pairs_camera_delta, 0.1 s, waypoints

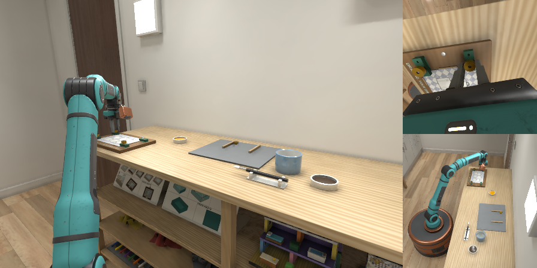R -528 -27 1404, 2 97 24, 54 -21 81, 25. Base. Camera 1180, -2 -97 -23

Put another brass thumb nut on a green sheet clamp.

position x=+0 y=+1 z=+0 rotation rx=+0.5 ry=+28.0 rz=+6.7 grip=+10 | base forward=+0 left=+0 turn_left=+0.0
